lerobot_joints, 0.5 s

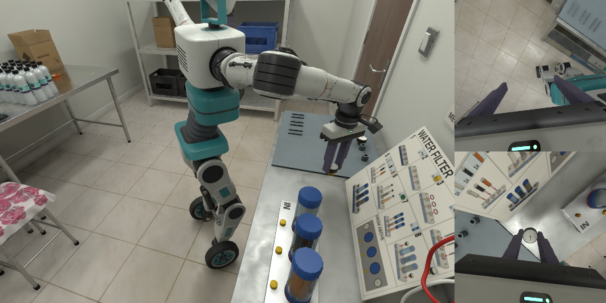R joints 29 108 -46 115 -82 69 102, 299 -499 107, -1 0 -100, -100 -1 1, 38. L joints 21 126 22 128 -35 99 -137, 223 298 376, 0 0 -100, 0 -100 0, 128. Torso joints 385. Base. Camera -235 -951 633, 27 76 -59, 93 -36 -3
{"right_j1.pos": 28.6, "right_j2.pos": 108.4, "right_j3.pos": -45.9, "right_j4.pos": 115.4, "right_j5.pos": -81.5, "right_j6.pos": 69.4, "right_j7.pos": 102.1, "right_grip.pos": 30, "left_j1.pos": 21.4, "left_j2.pos": 125.9, "left_j3.pos": 21.9, "left_j4.pos": 127.5, "left_j5.pos": -34.8, "left_j6.pos": 99.1, "left_j7.pos": -137.5, "left_grip.pos": 100, "t1.pos": 385.1, "forward.pos": 0.0, "left.pos": 0.0, "turn_left.pos": 0.0}

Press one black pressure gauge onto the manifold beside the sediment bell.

{"right_j1.pos": 36.0, "right_j2.pos": 129.2, "right_j3.pos": -66.8, "right_j4.pos": 119.9, "right_j5.pos": -71.1, "right_j6.pos": 57.3, "right_j7.pos": 87.4, "right_grip.pos": 22, "left_j1.pos": 21.4, "left_j2.pos": 125.9, "left_j3.pos": 21.9, "left_j4.pos": 127.5, "left_j5.pos": -34.8, "left_j6.pos": 99.2, "left_j7.pos": -137.5, "left_grip.pos": 100, "t1.pos": 385.1, "forward.pos": 0.0, "left.pos": 0.0, "turn_left.pos": 0.0}
